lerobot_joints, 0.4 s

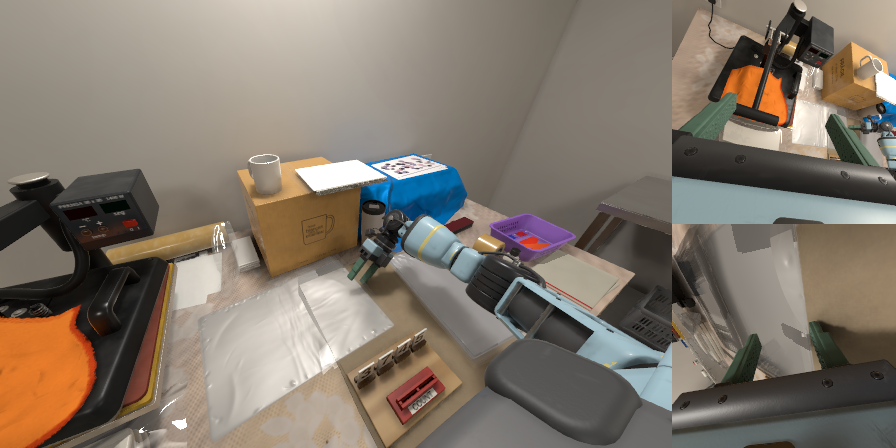R joints 80 41 -48 49 -77 88 -6, 586 -336 44, -4 68 -73, 4 -73 -69, 60. L joints 45 105 41 112 114 -88 -139, 367 399 580, 75 -17 -64, -2 -97 24, 110. Torso joints 409. Base. Head -29 34. Camera 190 -42 574, 73 -40 -56, -48 -88 0
{"right_j1.pos": 80.5, "right_j2.pos": 40.9, "right_j3.pos": -48.4, "right_j4.pos": 49.2, "right_j5.pos": -76.9, "right_j6.pos": 88.1, "right_j7.pos": -6.2, "right_grip.pos": 54, "left_j1.pos": 44.7, "left_j2.pos": 104.7, "left_j3.pos": 40.9, "left_j4.pos": 112.1, "left_j5.pos": 113.6, "left_j6.pos": -88.3, "left_j7.pos": -139.2, "left_grip.pos": 100, "t1.pos": 409.2, "forward.pos": 0.0, "left.pos": 0.0, "turn_left.pos": 0.0, "pan.pos": -28.6, "tilt.pos": 33.9}

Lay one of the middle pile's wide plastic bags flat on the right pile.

{"right_j1.pos": 82.3, "right_j2.pos": 36.5, "right_j3.pos": -44.8, "right_j4.pos": 33.8, "right_j5.pos": -69.8, "right_j6.pos": 95.4, "right_j7.pos": -16.2, "right_grip.pos": 54, "left_j1.pos": 44.7, "left_j2.pos": 104.7, "left_j3.pos": 40.9, "left_j4.pos": 112.1, "left_j5.pos": 113.6, "left_j6.pos": -88.3, "left_j7.pos": -139.2, "left_grip.pos": 100, "t1.pos": 409.2, "forward.pos": 0.0, "left.pos": 0.0, "turn_left.pos": 0.0, "pan.pos": -28.5, "tilt.pos": 33.9}
